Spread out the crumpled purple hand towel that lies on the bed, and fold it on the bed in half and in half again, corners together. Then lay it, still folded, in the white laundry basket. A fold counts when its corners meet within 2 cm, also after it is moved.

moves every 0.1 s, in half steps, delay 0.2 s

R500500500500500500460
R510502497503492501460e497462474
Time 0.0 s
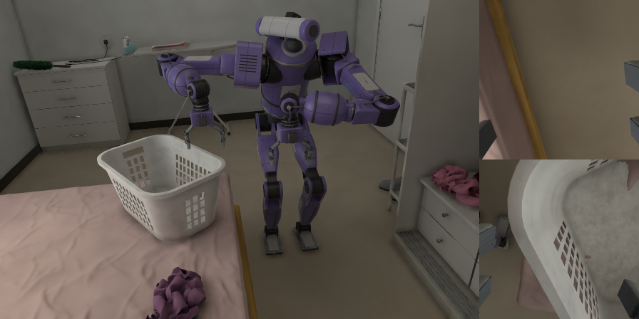C526 R455655597500600500400500491128e414582670 L541668571500600500600500509128e624616563

R524504493506478503460e495406431
R535506489509470504500e499386403
R541508487510468501500e505412397
R541510490510468501460e506458406
R539510491508468502463e501496423
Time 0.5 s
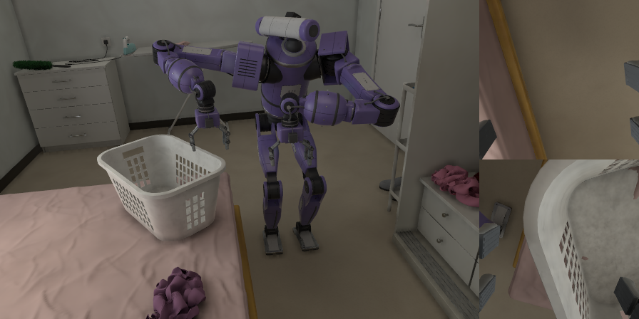C526 R462656595497600506404499472107e414562651 L541668571500600500600500509128e624616563

R533514492508472502500e499516436
R523520496508478502500e502520443
R513530499505486501500e501518458
R505540501500494500500e501516474
R500546504e502516480
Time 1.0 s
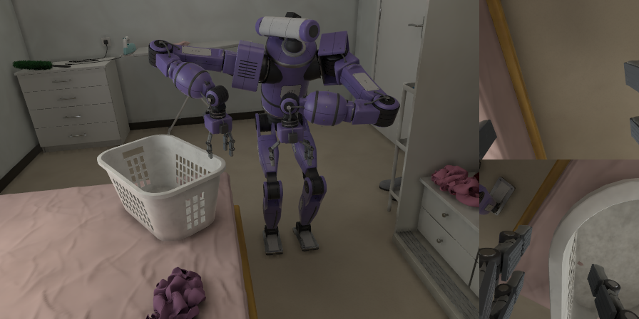C526 R470662594493599513413500450070e415565634 L541668571500600500600500509128e624616563

R499548505e501512481
R498536504e503508485
R499516503e500504496
hold
hold
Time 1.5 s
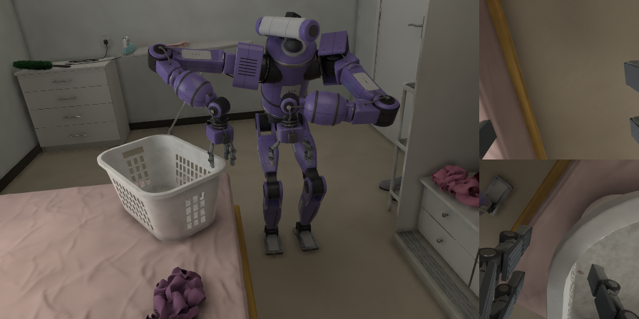C526 R470672595493599512414500450070e415567629 L541668571500600500600500509128e624616563

R500500500500500500460
R500500500500500500460
R500500500500500500460
hold
R500500500500500500460
R500500500500500500460
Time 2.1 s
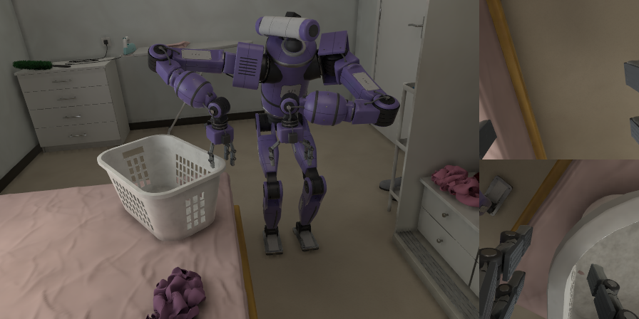C526 R470672595493599512414500450056e415567629 L541668571500600500600500509128e624616563

R500500500502500499471
hold
hold
R488500500
R466500501
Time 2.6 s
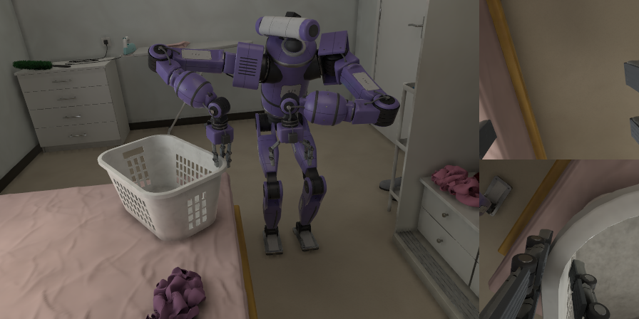C526 R469672595493599512413499451027e415567629 L541668571500600500600500509128e624616563

R439502503
R422502506
R413500507e494518585
R409500507e497520583
R407502508e502510566
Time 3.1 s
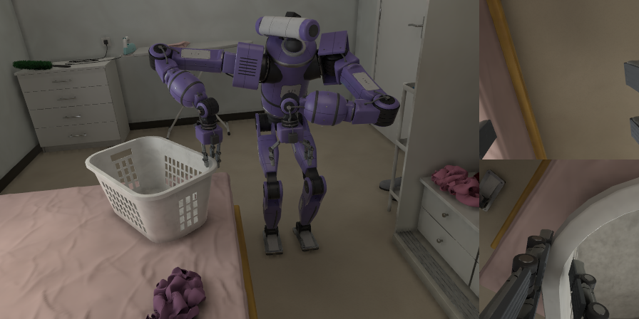C526 R454671596493599511413500451025e413570647 L541668571500600500600500509128e624616563

R407502508
R409502507503498501500
R410502504
R408500505
R409500507e504496514
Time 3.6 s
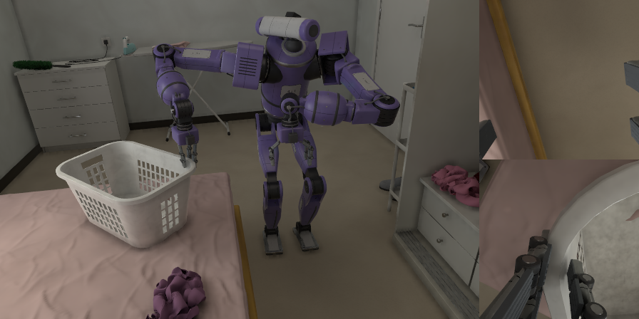C526 R429672597493599511414500449022e414572663 L541668571500600500600500509128e624616563

R409500507e502496508
R409500507e500502504
R405502507e500502504
R406500509e499504498
R406500506e498506492
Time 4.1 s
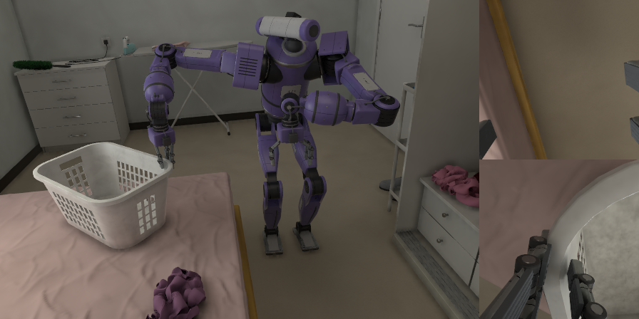C526 R404672599494599512414501449023e414572667 L541668571500600500600500509128e624616563

R408500505e497510490
R408502505e495512484
R409500507e495510480
R409500507e494510474
R412500505
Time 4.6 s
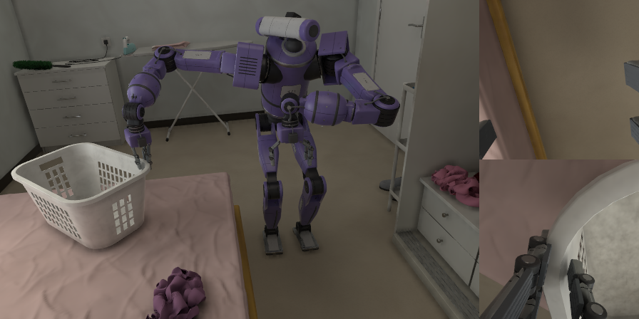C526 R380672601494599511414501449023e414575664 L541668571500600500600500509128e624616563

R422498506
R436500505
R460500503
R482500501
hold
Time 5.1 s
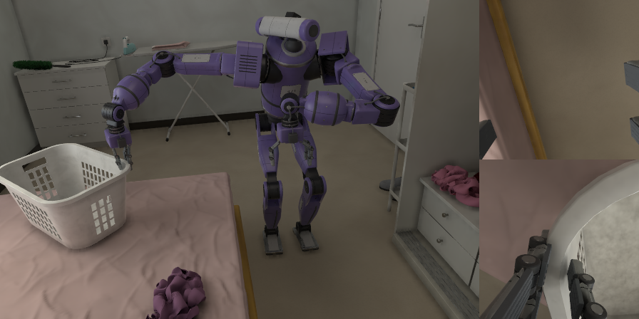C526 R362672602493599511414500449023e412579658 L541668571500600500600500509128e624616563

hold
R500500500502502499537
hold
hold
hold
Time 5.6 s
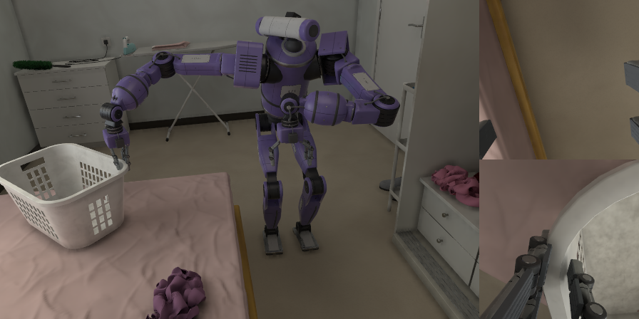C526 R361672602493599511414499449023e412579658 L541668571500600500600500509128e624616563

hold
hold
hold
R502476496
R505440493
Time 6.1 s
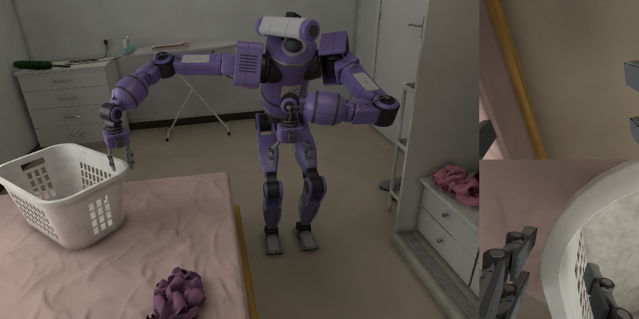C526 R361672602493599512414500450060e412579657 L541668571500600500600500509128e624616563

R509424488
R514428480e503472501 L501500497498502501500
R520446467499496498500e503474494 L499500494498510508500
R528466453497488499500 L498500489497520515500
R536482442495484499500 L497500488496526521500
